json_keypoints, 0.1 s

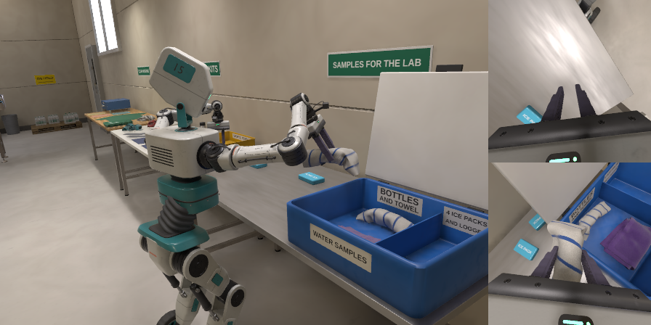R 442 -495 281, 31 -39 -87, -93 -32 -19, 57. L 512 317 182, 0 0 -100, -74 68 0, 30. Base. Camera -794 -1277 687, 66 70 -28, 71 -70 -7
{"right": {"points": [404.6, -448.8, 385.2, 478.1, -483.0, 288.7, 406.3, -507.9, 273.8]}, "left": {"points": [512.2, 316.8, 301.8, 493.5, 334.2, 181.9, 530.4, 300.2, 181.7]}, "base": [0.0, 0.0, 0.000]}

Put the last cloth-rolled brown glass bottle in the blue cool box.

{"right": {"points": [395.2, -481.4, 385.7, 459.3, -527.2, 289.1, 394.2, -539.5, 275.4]}, "left": {"points": [511.9, 317.0, 301.8, 493.1, 334.4, 181.9, 530.1, 300.4, 181.7]}}
